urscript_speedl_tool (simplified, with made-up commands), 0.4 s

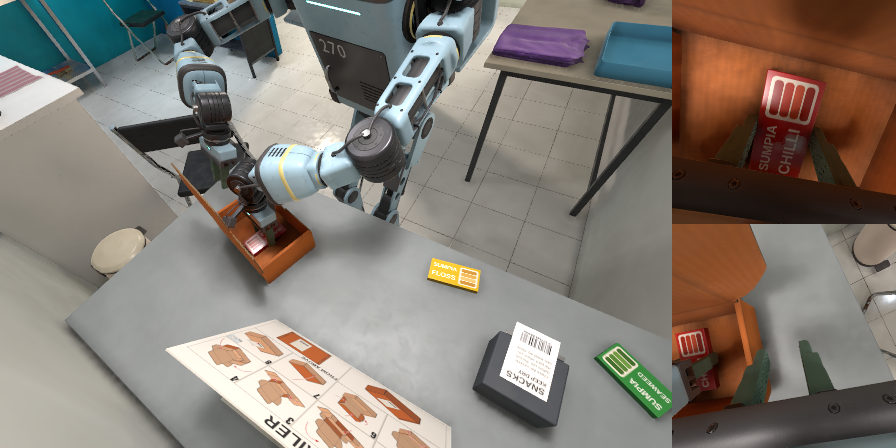R -393 580 611, -26 94 -23, -69 -1 72, 34. L -278 679 481, -9 99 -9, -67 1 74, 57. Base. Camera 700, -9 80 59, 99 11 0

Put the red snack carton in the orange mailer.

right: speedl(in_tool([0.000, 0.000, 0.000, 0.00, 0.00, 0.00]), a=5)
right: rq_move(176)
left: speedl(in_tool([0.000, -0.001, 0.002, 0.00, 0.00, -0.01]), a=5)
left: rq_move(76)
set_base([0.000, 0.000, 0.000])
